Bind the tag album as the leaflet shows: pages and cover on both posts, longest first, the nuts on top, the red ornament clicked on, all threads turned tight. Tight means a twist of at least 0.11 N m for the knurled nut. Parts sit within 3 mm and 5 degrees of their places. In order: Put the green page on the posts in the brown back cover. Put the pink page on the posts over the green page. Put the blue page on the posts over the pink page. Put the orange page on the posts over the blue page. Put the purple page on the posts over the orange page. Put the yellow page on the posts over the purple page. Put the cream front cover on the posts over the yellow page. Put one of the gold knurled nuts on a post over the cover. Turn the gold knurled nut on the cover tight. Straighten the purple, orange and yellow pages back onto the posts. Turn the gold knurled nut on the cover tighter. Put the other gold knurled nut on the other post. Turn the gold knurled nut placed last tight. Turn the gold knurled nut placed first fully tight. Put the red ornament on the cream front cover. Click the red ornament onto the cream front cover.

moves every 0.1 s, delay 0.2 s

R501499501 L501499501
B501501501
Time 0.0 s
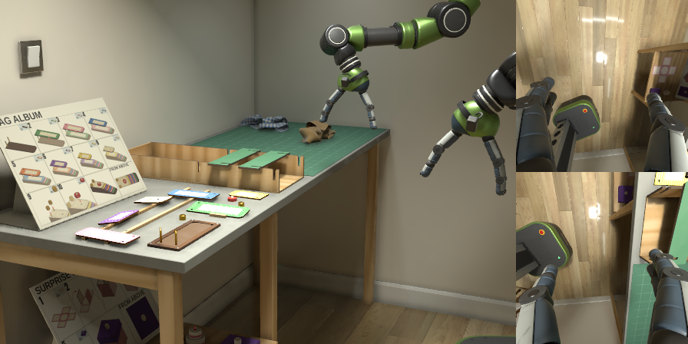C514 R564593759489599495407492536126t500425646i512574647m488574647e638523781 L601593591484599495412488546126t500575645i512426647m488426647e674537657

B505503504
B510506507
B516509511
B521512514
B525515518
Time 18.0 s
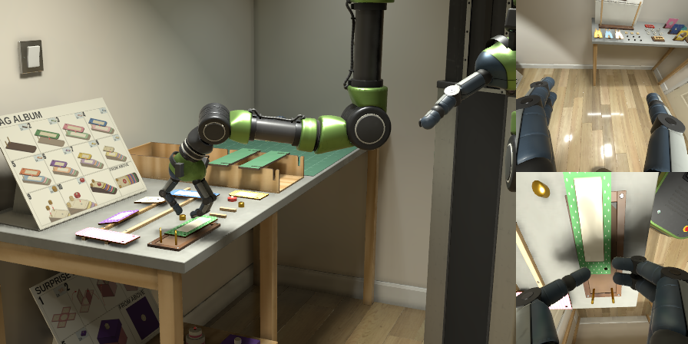C514 R458631652498600499592501461026t500477632i512520632m488520632e561578654 L570544464457556430414499552126t500575645i512426647m488426647e621577551

Rt500495505i500505503
Rt500494505i500504503m500504503
Rt500493504i500504503m500504503
Rt500493504i500504503m500504503
Rt500492504i500504503m500504503
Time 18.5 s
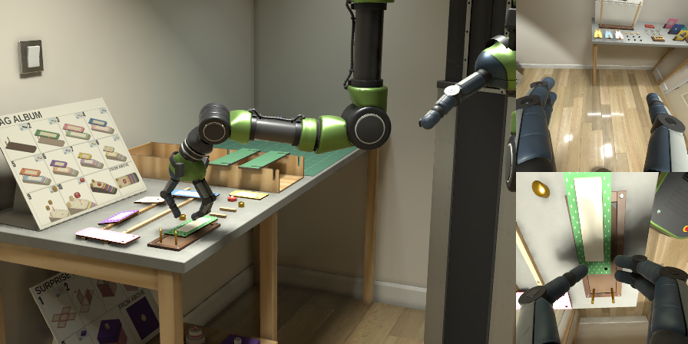C514 R458631652498600499592501461036t500471639i512525637m488525637e561578654 L570544464457556430414499552126t500575645i512426647m488426647e621577551

Rt500493504i500504503m500504503
Rt500493503i500504503m500504503
Rt500495502i500504503m500504503
Ri500504503m500504503
Ri500504502m500504502
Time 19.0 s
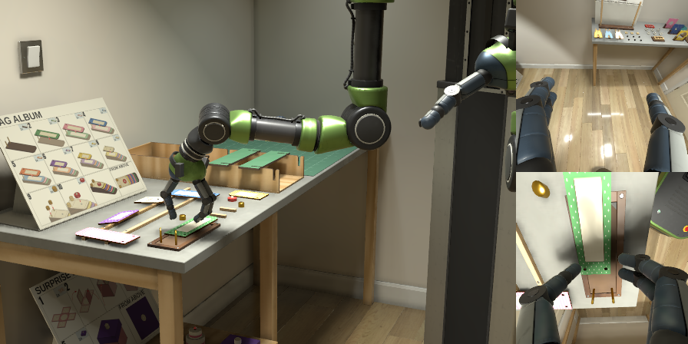C514 R458631652498600499592501461054t500460645i512531641m488531641e561578654 L570544464457556430414499552126t500575645i512426647m488426647e621577551

Ri500504502m500505502
Ri500505502m500505502
hold
R501499501i500504502m500504502
Ri500503501
Ri500502501
hold
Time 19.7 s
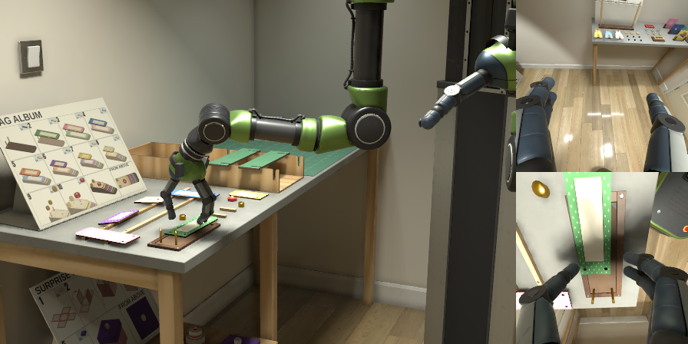C514 R458631652498600499592501461064t500458646i512540646m488540646e561578654 L570544464457556430414499552126t500575645i512426647m488426647e621577551

hold
R502498503502500499500
R502497506505499497500
R503495510510499494500
R504495514514498491500
R506495520519498488500
R507496524522497486500
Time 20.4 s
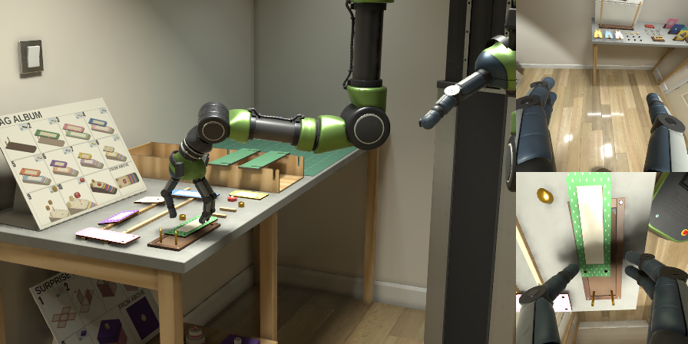C514 R458630653501600503592500462066t500458646i512541646m488541647e560578654 L570544464457556430414499552126t500575645i512426647m488426647e621577551

R508496526525497485500
R509497527526497484500
R509498528527497484500
R508499527527497484500
R508501525524497486500
